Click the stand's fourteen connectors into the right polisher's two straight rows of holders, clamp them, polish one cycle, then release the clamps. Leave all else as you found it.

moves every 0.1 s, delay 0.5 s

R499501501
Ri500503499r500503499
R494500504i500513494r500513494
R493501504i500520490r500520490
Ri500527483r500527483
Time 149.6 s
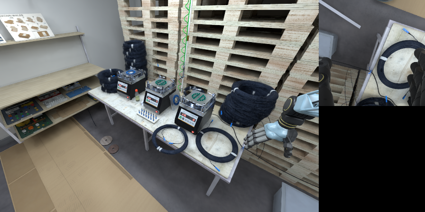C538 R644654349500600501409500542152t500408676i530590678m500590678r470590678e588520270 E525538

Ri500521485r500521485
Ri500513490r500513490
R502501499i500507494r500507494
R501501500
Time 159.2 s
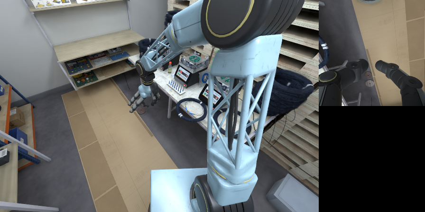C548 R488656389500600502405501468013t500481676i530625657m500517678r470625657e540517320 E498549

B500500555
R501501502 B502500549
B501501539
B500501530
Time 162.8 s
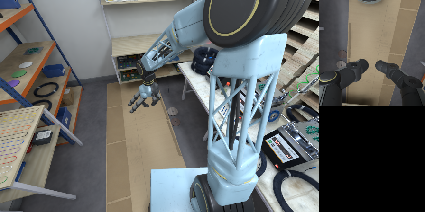C550 R488658384500600500405500468013t500481676i530625657m500517678r470625657e539517311 E498550

R501501500 B500500425
B500500421
R501501500 B500500418
B500500416
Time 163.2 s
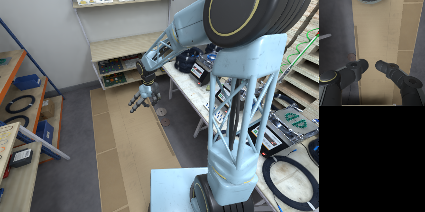C550 R489658385500600500405500468013t500481676i530625657m500517678r470625657e539517311 E498550

B501500416
B501500415
B500500416
B500500417
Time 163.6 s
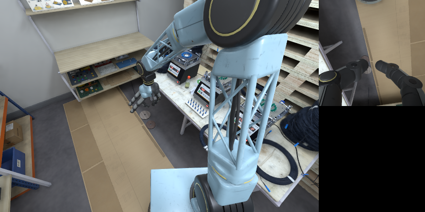C550 R489658384500600500405500468013t500481676i530625657m500517678r470625657e539517311 E498550

B500500420
B500500423
B500500427
B500500431
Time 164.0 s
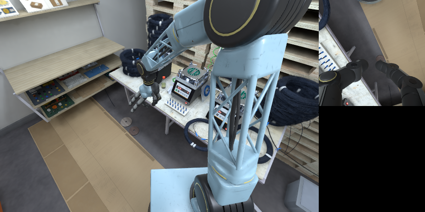C550 R489658384500600500405500468013t500481676i530625657m500517678r470625657e541517311 E498550

B500500437
B500500443
B500500450
R499501500 B500500457
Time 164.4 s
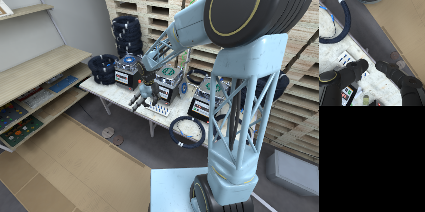C550 R489658384500600500405500468013t500481676i530625657m500517678r470625657e539517311 E498550

B500500465
R499501499 B500500473
B500500481
R499501499 B500500489
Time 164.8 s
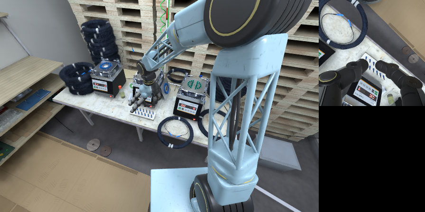C550 R489658384500600500405500468013t500481676i530625657m500517678r470625657e539517311 E498550

hold
hold
hold
R498508503
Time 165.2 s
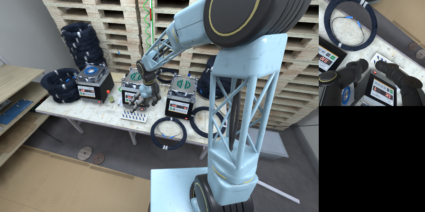C550 R489658384500600500405500468013t500481676i530625657m500517678r470625657e540517311 E498550

R495516507
R490528513
R487535517
R485543521
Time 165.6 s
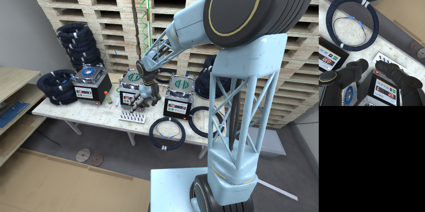C550 R489658384500600500405500468013t500481676i530625657m500517678r470625657e540517311 E498550

R483548523
R481551524501499501500
R481551524
R483551525
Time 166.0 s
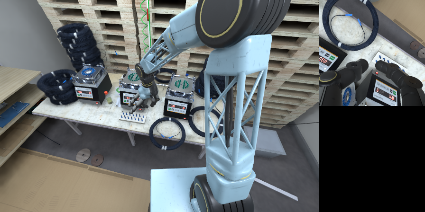C550 R486666388500600500405500468013t500481676i530625657m500517678r470625657e538520317 E498550

R483551525
R482551525
R482549524501499500500
R484543521
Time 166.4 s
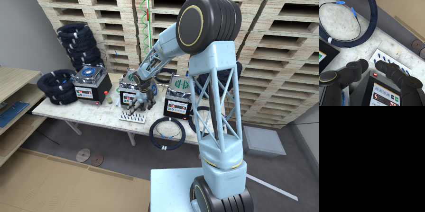C550 R479685397500600499405500468013t500481676i530625657m500517678r470625657e531532333 E498550

R487536517
R492525512
R495516508
R497508504
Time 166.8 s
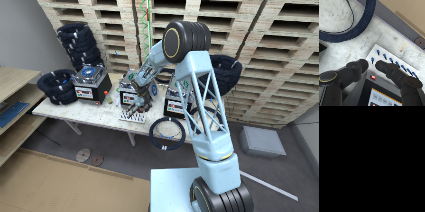C550 R472705407500600499405500467013t500481676i530625657m500517678r470625657e523548348 E498550

hold
hold
hold
hold
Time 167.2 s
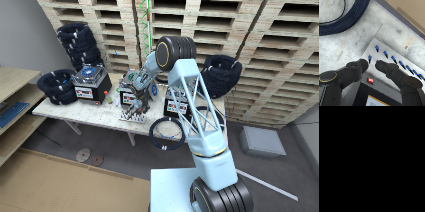C550 R467718413500600499406500467013t500481676i530625657m500517678r470625657e517561357 E498550

hold
hold
R501501500
R502500500
hold
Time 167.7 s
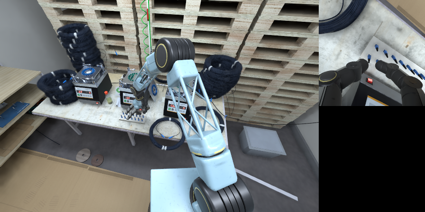C550 R466719414500600500406500467013t500481676i530625657m500517678r470625657e516562358 E498550

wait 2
R499506496
R497511492
R495520488
R495525488500501500500
R497528491
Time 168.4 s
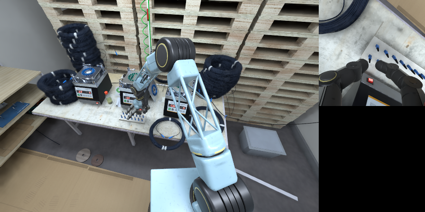C550 R467719414500600500406500467013t500481676i530625657m500517678r470625657e516562358 E498550

R499524496
R500517499
R500510500
R500504500
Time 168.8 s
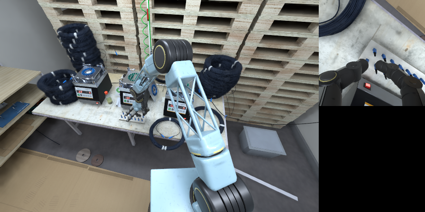C550 R466724410500600500406500467013t500481676i530625657m500517678r470625657e514564358 E498550

hold
hold
hold
R500502500
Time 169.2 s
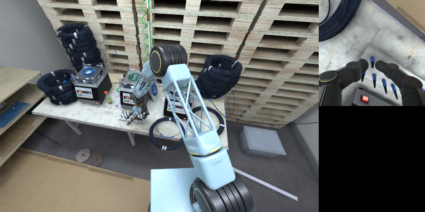C550 R465732409500600500405500467013t500481676i530625657m500517678r470625657e511569360 E498550

R499502500
hold
hold
R500501500
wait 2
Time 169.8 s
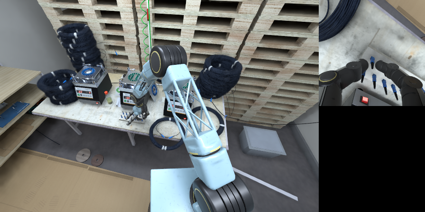C550 R465733409500600500405500467013t500481676i530625657m500517678r470625657e511570361 E498550

Rt500503500m500497500
Rt500504500m500496500
Rt500504500
Rt500504500m500496500
Rt500504500m500496500
Rt500504500m500496500
Rt500499500m500499500
